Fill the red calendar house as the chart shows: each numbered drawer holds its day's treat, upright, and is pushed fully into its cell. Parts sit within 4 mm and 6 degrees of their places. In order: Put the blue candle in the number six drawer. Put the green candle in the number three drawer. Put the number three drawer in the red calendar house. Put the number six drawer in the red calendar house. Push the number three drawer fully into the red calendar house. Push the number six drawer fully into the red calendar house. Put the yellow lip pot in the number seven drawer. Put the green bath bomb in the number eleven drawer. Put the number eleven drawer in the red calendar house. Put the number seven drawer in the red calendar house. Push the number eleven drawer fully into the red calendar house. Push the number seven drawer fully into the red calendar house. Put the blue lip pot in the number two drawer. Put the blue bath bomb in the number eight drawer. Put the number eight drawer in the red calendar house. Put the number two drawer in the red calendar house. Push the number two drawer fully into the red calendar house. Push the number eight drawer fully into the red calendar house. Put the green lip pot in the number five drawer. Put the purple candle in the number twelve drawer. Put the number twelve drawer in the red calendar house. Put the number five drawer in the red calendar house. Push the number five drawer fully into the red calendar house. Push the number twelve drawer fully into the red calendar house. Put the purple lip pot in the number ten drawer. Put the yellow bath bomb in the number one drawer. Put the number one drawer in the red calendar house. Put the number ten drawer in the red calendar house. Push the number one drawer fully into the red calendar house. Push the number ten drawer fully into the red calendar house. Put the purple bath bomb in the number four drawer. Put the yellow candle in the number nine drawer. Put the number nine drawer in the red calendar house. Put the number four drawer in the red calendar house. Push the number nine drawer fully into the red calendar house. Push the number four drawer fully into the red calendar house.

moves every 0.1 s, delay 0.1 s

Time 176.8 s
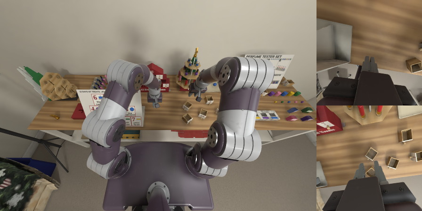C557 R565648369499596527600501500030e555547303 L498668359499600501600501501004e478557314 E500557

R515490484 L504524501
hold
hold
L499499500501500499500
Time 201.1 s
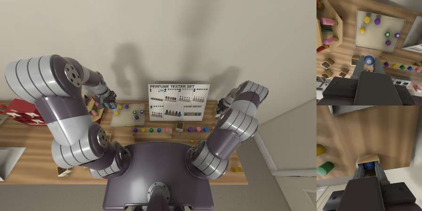C557 R626692358499600500500500600034e595585320 L429644342500600500600500502029e446541293 E500557

R499498499
R499497499
R500496499
R500495499
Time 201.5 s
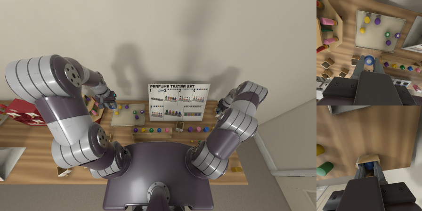C557 R626692358500600500500500600028e595585320 L429644342500600500600500502029e446541293 E500557

R500493499
R499490500
R499483499
R499478499
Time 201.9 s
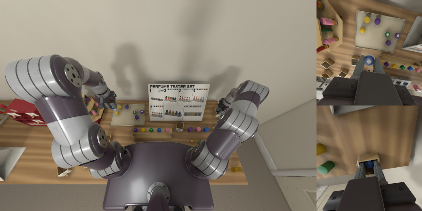C557 R626690358500600500500500600028e594583319 L429644342500600500600500502029e446541293 E500557

R499483499
hold
hold
hold
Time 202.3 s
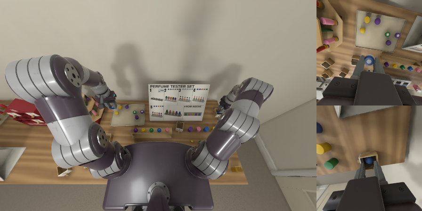C557 R626684358500600500500500600028e593579318 L429644342500600500600500502029e446541293 E500557

hold
R499491498501513502540
R499485497501526504540
R499484495502531505540
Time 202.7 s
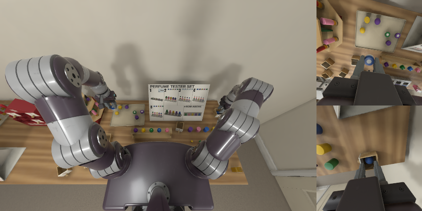C557 R626683358499600501506500600030e593578317 L429644342500600500600500502029e446541293 E500557

R498488494502531505511
R498492492503531505500
R499496490504531505500
R500498489504531504500
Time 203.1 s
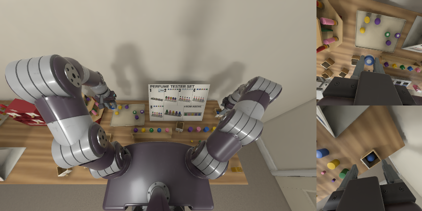C557 R626678356494600506550498587072e594574314 L429644342500600500600500502029e446541293 E500557

R500498488504532504500
R499499488504532504500
R500499489504531504500
R500503490504530503500
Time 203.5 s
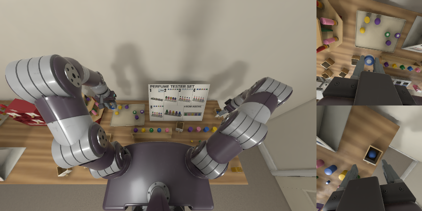C557 R626678351493599515583498555072e595571309 L429644342500600500600500502029e446541293 E500557

R501508492504530503500
R501515494504529502500
R501518497504526501500
R500513498503516501500
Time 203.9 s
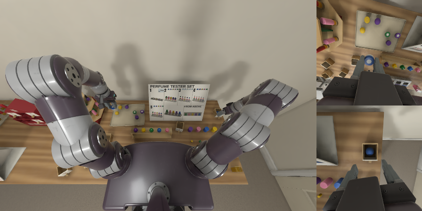C557 R627681349497597523599500514072e596570306 L429644342500600500600500502029e446541293 E500557

hold
hold
hold
hold
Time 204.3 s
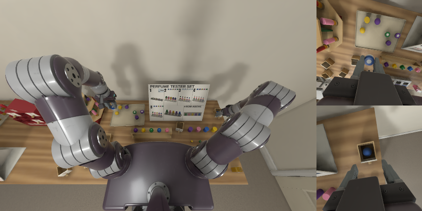C557 R627685348500597526600501499072e596572306 L429644342500600500600500502029e446541293 E500557

R499508503500499499500
R500517506500498499500
R500521506
R500519505
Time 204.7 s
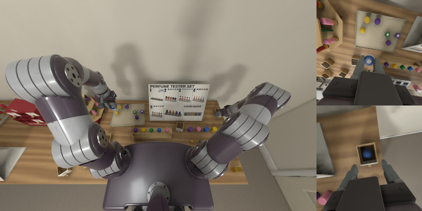C557 R627690350500597526600500501072e597575308 L429644342500600500600500502029e446541293 E500557

R499511502
hold
hold
R499499499500500500460
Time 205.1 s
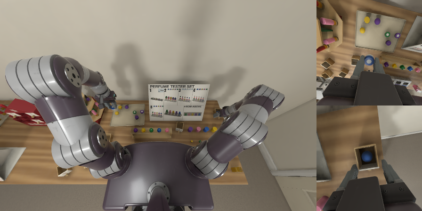C557 R627694351500597526600500501072e598580310 L429644342500600500600500502029e446541293 E500557

R499499500500500500460
R499499500500500500460
R500499499500500500490
R500499499500500500490
R499499499501500500490
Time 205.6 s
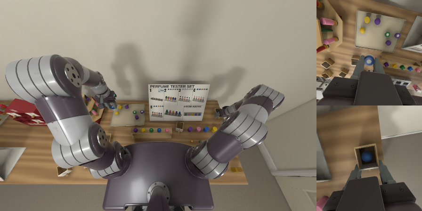C557 R627694351500597525600500501052e598580310 L429644342500600500600500502029e446541293 E500557

hold
R500498499500500500500
hold
hold
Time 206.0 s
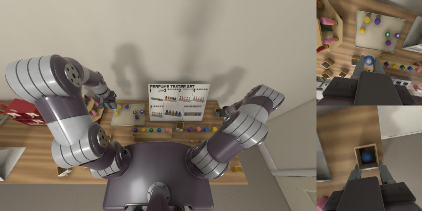C557 R627694351500597526600500501052e598580310 L429644342500600500600500502029e446541293 E500557

R499499499
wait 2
R499491499 L515501497500495500500
R499484499500501500500 L532503495500491501500
R500481499 L545504492499487501500
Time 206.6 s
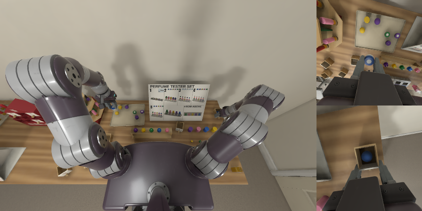C557 R627693351500597526600500501052e598579309 L432645342500600500600500505029e447541293 E500557

R500483499 L551505491499485500500
R499488499 L555506491499484500500
L555505492500484500500
L555505492500484500500
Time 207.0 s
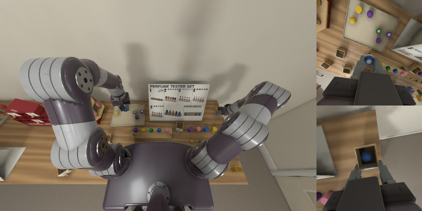C557 R627687351500597526600500500052e596574308 L452647340497600499597503525029e455540292 E500557

L555505491499484500500
L555506491499484500500
L555506491499484500500
L555506491499484499500
